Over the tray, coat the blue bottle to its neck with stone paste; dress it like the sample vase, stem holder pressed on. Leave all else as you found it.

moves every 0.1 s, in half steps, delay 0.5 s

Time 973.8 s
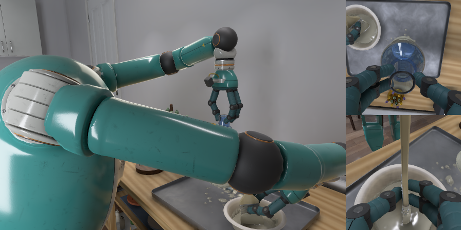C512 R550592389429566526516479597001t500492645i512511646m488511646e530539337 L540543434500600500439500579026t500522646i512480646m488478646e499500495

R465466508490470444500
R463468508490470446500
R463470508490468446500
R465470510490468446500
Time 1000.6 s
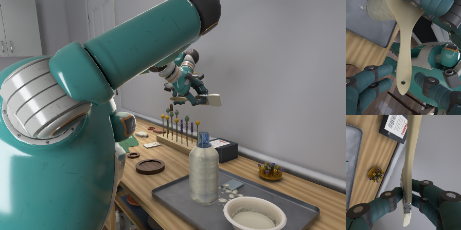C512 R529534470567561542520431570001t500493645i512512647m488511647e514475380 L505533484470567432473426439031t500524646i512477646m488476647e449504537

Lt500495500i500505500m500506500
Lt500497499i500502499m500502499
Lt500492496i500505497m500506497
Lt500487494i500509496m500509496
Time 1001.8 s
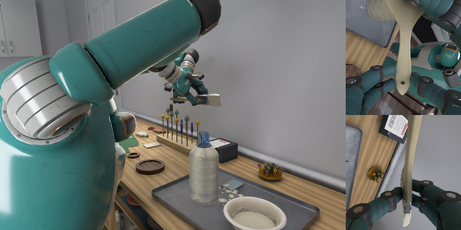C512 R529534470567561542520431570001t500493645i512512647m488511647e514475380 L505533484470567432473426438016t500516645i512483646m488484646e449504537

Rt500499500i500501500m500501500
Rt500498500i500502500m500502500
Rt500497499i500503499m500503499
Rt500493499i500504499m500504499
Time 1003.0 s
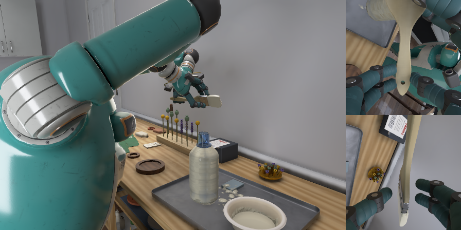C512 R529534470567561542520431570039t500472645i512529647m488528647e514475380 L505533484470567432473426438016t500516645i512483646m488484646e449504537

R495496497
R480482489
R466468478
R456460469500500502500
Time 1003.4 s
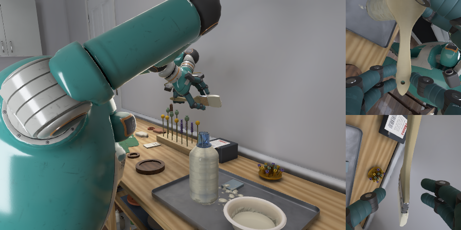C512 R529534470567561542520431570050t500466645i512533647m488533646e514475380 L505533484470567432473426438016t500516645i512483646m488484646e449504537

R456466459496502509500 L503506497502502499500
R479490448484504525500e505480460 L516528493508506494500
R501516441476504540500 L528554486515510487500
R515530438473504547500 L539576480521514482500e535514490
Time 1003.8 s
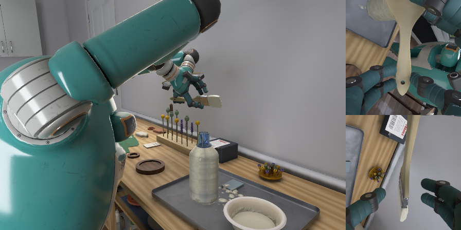C512 R526532468567561542519431570050t500466645i512533647m488533646e514474379 L505533484470567432473426438016t500516645i512483646m488484646e449504537

R516536438472502551500 L546590478523516479500
R518536441472502551500 L548592478526516475500
R518536442472504549500 L546594478528518476500
R515534444473504545500 L545594476528518478500
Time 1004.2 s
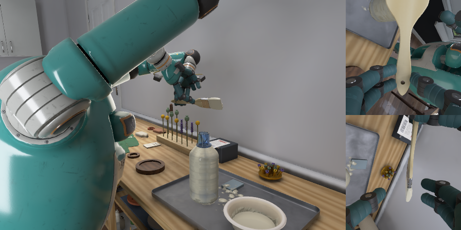C512 R519527458560572536529439574050t500466645i512533647m488533646e513468373 L507537483470571436469429436016t500516645i512483646m488484646e451505536

R514532448476502542500 L545594476526518477500
R511526460482502533500 L546594478526516475500
R508518473487502522500e507516496 L546594478526516475500e543528473
L547594476526518477500e544528469
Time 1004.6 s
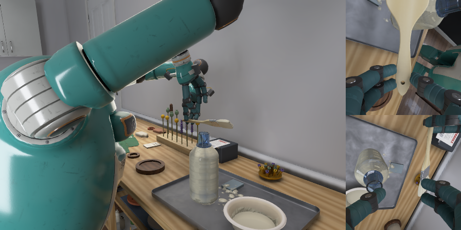C512 R522535445529594518547470583050t500466645i512533647m488533646e521474363 L517557479476585453451448430016t500516645i512484646m488484646e460510534

R500500498498500501500 L544592477526518477500
L539588480523516479500
L532576485519512482500
L519564490513506489500
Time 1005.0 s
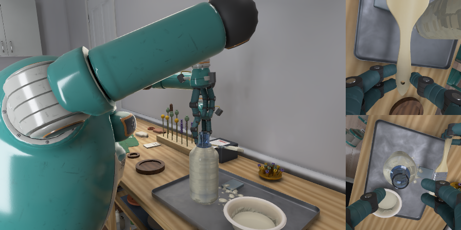C512 R524542434502600502554497584050t500466645i512533647m488533646e526483359 L527578474486596474435472430016t500516645i512484646m488484646e469517529

L507550497505502495500
R500500500 L500536500
L500522500
hold
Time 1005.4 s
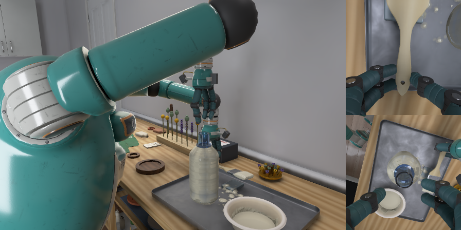C512 R525542434500600500554500584050t500466645i512533647m488533646e526483359 L536597470499600492423494436016t500516645i512484646m488484646e479524522

L500502500
hold
hold
hold
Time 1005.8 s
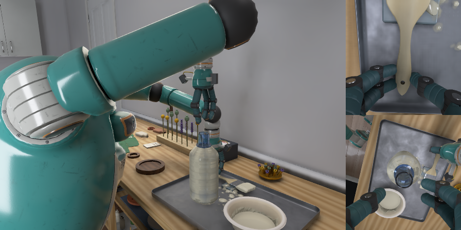C512 R525542434500600500554500584050t500466645i512533647m488533646e526483359 L538607469502600496422500437016t500517645i512484646m488484646e481530519

R500524500 Lt500493497i500505498m500505498
R500546502 Lt500499500i500501500m500501500
R500554502 Lt500501500i500499500m500499500
R500550502 L500496500t500502500i500497500m500497500
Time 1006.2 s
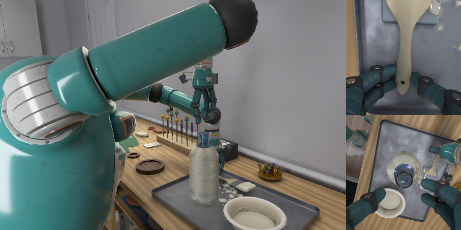C512 R525542434500600500554500584050t500466645i512533647m488533646e526483359 L538608469503600496422500437016t500517645i512484646m488484646e481530519

R500546500 L500476500t500503500i500496500m500496500
R498540500 L500452500t500507500i500493500m500493500
R500522500 L500436500t500508500i500494500m500493500
L500434500i500495500
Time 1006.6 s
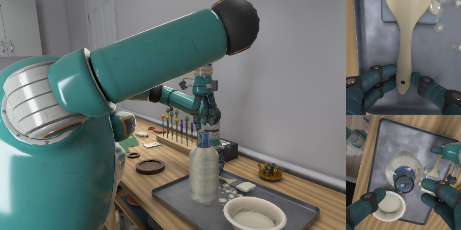C512 R525549434500600500554500584050t500466645i512533647m488533646e527486360 L538608469503600496422500437018t500518646i512483646m488483646e481531519

R500500500 L500440500
L500454500
L500474500
hold
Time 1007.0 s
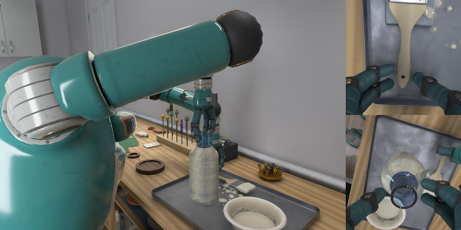C512 R524558434500600500554500584050t500466645i512533647m488533646e528491360 L538601469503600496422500437028t500523646i512478646m488478646e481528519

hold
L500500500
Rt500504500i500496500m500496500
Rt500505500i500495500m500495500
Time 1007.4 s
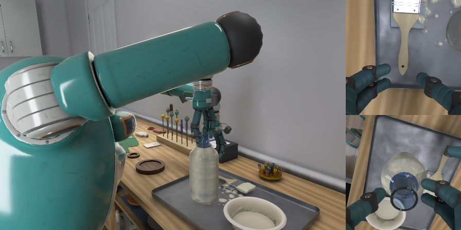C512 R524558434500600500554500584050t500466645i512533647m488533646e529491360 L538589469503600496422500437036t500527646i512474646m488474646e480522521

Rt500505500i500495500
Rt500505500i500495500m500495500
Rt500505500i500495500m500495500
Rt500505500i500495500m500495500
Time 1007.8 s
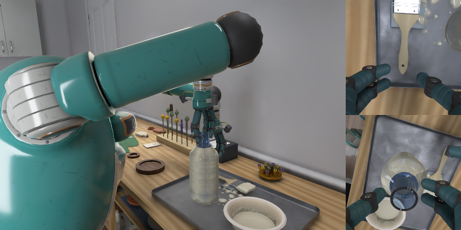C512 R524558434500600500554500584050t500466645i512533647m488533646e529491360 L538589469503600496422500437036t500527646i512474646m488474646e480521521

Rt500505500i500495500m500495500
Rt500502500i500495500m500495500
Rt500499500i500495500m500501500
Rt500506498i500496499m500496499
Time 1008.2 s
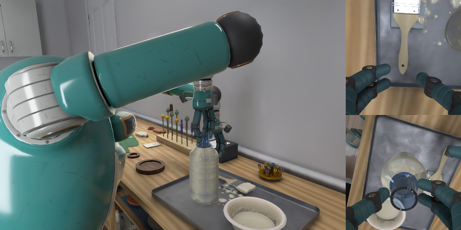C512 R524558434500600500554500584037t500473645i512527647m488527646e529491360 L538589469503600496422500437036t500527646i512474646m488474646e480521521

Rt500519493i500488496m500487496
Rt500525490i500484494m500482494
Rt500523491i500484494
Ri500483494m500482494
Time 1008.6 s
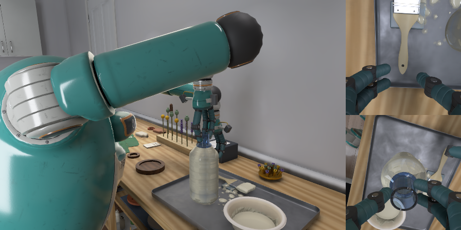C512 R524558434500600500554500584030t500475646i512522647m488523647e529491360 L538589469503600496422500437036t500527646i512474646m488474646e480521521

hold
hold
hold
hold
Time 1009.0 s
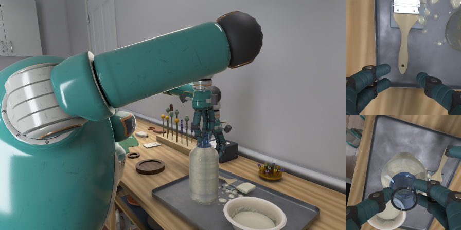C512 R524558434500600500554500584027t500478645i512521646m488522646e529491360 L538589469503600496422500437036t500527646i512474646m488474646e480521521

hold
hold
hold
hold
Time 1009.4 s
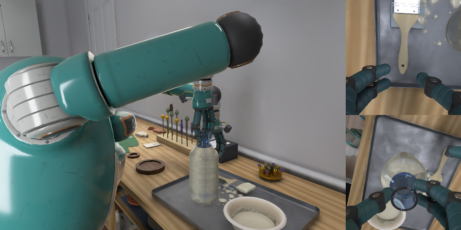C512 R524558434500600500554500584027t500478645i512521646m488522646e529491360 L538589469503600496422500437036t500527646i512474646m488474646e480521521

R500478500 L503478513507500497500t500507500i500493500m500493500
R499458498e493474496 L505454530515502495500t500515500i500485500m500485500
R493448488500492500500t500523490i500482493m500481493e491466486 L508432543520502494500t500522500i500478500m500478500
R482452471500482500500t500526488i500480492m500479492 L509422551524504493500t500525500i500474500m500474500
